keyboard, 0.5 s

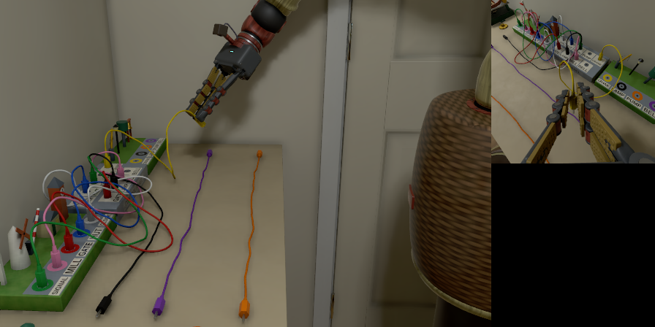R -104 286 1049, -56 69 -45, -62 0 78, 13. Base. Camera 433, 0 36 93, 100 1 0

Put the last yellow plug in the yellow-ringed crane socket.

> a62 r10 w10 k9 e21 j19 x13
